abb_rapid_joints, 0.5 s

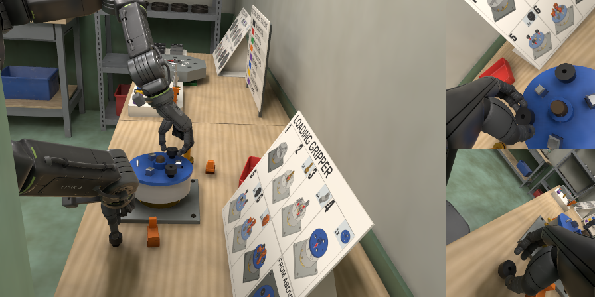R joints 85 58 -115 109 116 -39 -72, 410 -166 906, 6 2 -100, -17 98 1, 33, tips 12 17 104, 20 62 105, 5 63 105, -8 34 55, -18 33 50. L joints 104 24 -122 104 67 -55 83, 519 49 981, -18 3 -98, -97 13 18, 26, tips 12 -20 104, 20 -59 105, 5 -59 105, -8 -34 51, -18 -33 46. Torso joints 791. Base. Camera 538 -916 1447, 10 90 -43, 99 -7 7
T_ROB_R: MoveAbsJ [84.5,57.7,-115.0,108.5,115.5,-39.2,-71.9], vmax, fine, tool0;
T_ROB_R: g_MoveTo 33.0;
T_ROB_R: Set_thumb [12.3,16.8,104.0];
T_ROB_R: Set_index [20.5,62.1,104.8];
T_ROB_R: Set_middle [5.2,62.5,105.1];
T_ROB_R: Set_ring [-8.4,34.3,55.0];
T_ROB_R: Set_little [-17.8,33.2,49.7];
T_ROB_L: MoveAbsJ [104.3,23.6,-122.2,103.5,67.2,-54.8,82.8], vmax, fine, tool0;
T_ROB_L: g_MoveTo 25.8;
T_ROB_L: Set_thumb [11.9,-20.3,104.3];
T_ROB_L: Set_index [19.9,-58.8,104.8];
T_ROB_L: Set_middle [5.4,-58.6,105.1];
T_ROB_L: Set_ring [-8.3,-33.7,50.6];
T_ROB_L: Set_little [-18.2,-32.9,45.6];
Set_torso [790.5];
Set_base [0.0,0.0,0.0];

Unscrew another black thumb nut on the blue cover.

T_ROB_R: MoveAbsJ [84.7,57.8,-115.0,108.7,115.5,-39.4,-71.8], vmax, fine, tool0;
T_ROB_R: g_MoveTo 33.1;
T_ROB_R: Set_thumb [12.5,16.8,104.1];
T_ROB_R: Set_index [20.5,62.2,104.8];
T_ROB_R: Set_middle [5.2,61.7,105.0];
T_ROB_R: Set_ring [-8.4,34.3,55.1];
T_ROB_R: Set_little [-17.2,33.4,49.1];
T_ROB_L: MoveAbsJ [96.2,29.5,-112.4,91.2,106.4,-45.6,-25.0], vmax, fine, tool0;
T_ROB_L: g_MoveTo 27.2;
T_ROB_L: Set_thumb [12.0,-19.6,104.2];
T_ROB_L: Set_index [19.9,-59.3,104.8];
T_ROB_L: Set_middle [5.4,-60.2,105.0];
T_ROB_L: Set_ring [-8.5,-33.9,49.9];
T_ROB_L: Set_little [-18.0,-32.9,45.7];
Set_torso [789.3];
Set_base [0.1,0.0,0.0];
